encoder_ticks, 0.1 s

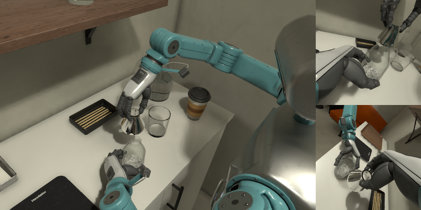R joints 97 13 -70 89 91 -72 -6, 468 75 182, 0 0 -100, 14 99 0, 30, tips 15 23 124, 21 67 125, 3 68 125. L joints 58 75 -81 135 5 -19 131, 415 129 53, 4 -86 -51, -100 -5 0, 61, tips 15 -9 124, 20 -85 125, 4 -85 125. Torso joints 270. Camera 105 513 681, 43 -65 -63, -77 -62 13
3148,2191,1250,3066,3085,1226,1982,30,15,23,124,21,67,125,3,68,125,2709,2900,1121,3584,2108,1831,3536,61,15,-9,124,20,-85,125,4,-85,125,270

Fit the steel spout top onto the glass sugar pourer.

3171,2117,1284,3001,3164,1171,1856,15,17,47,117,20,52,120,4,59,122,2677,2895,1135,3576,2073,1838,3552,46,17,-34,121,20,-69,123,4,-77,124,270
